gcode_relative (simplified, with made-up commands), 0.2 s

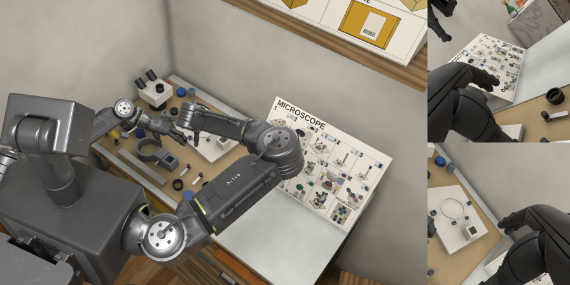R 513 -84 285, 0 0 -100, 100 0 0, 81, tips 13 -11 103, 20 89 104, 5 90 105, -8 34 55, -18 33 50. L 520 40 157, 8 -42 -91, -16 89 -42, 81, tips 13 11 103, 20 -89 104, 5 -90 105, -8 -34 56, -18 -33 50. Base. Camera -234 -455 1278, 57 26 -78, 40 -91 0

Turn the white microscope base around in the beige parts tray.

T1 G91 G1 X1.5 Y1.6 Z-0.6
T2 G91 G1 X1.3 Y1.4 Z-0.8 A-0.1 B0.1 C0.0 S80.6
M100 (base) 34.7 38.0 -5.1
